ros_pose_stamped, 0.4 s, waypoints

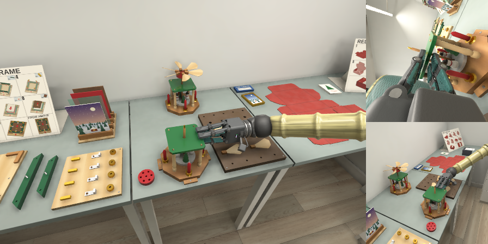R 579 25 127, -37 93 -1, 0 -1 -100, 17. Camera 133 14 574, 74 13 -66, 17 -99 0
pose: {position: {x: 0.5793, y: 0.0246, z: 0.1265}, orientation: {x: -0.697, y: -0.133, z: 0.132, w: 0.692}}
gripper: {position: 0.0167}

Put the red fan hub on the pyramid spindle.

pose: {position: {x: 0.5925, y: -0.0065, z: 0.1425}, orientation: {x: -0.696, y: -0.138, z: 0.133, w: 0.692}}
